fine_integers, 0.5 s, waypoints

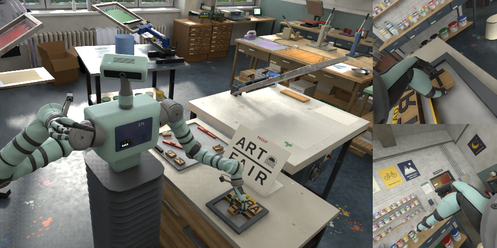R 396 -347 677, 88 48 3, 44 -82 35, 81, tips 13 -10 103, 18 89 104, 3 90 105. L 453 343 44, 0 -28 -96, -100 -2 1, 39, tips 12 -12 104, 17 -63 105, 3 -64 105. Base. Camera 1043 -560 1083, -65 58 -49, 63 77 9
39610,-34696,67701,-19267,-8894,-21752,8060,1259,-1033,10330,1784,8897,10428,338,8962,10529,45270,34261,4427,20860,-20449,2891,3895,1247,-1210,10435,1738,-6340,10540,344,-6390,10548,0,0,0

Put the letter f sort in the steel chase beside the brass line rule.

39603,-34696,67707,-19260,-8889,-21757,8060,1258,-1031,10331,1785,8896,10429,337,8961,10529,45283,35134,2610,20873,-20453,2893,2373,1362,-2997,10135,1706,-5239,10343,361,-5801,10400,6,6,-4
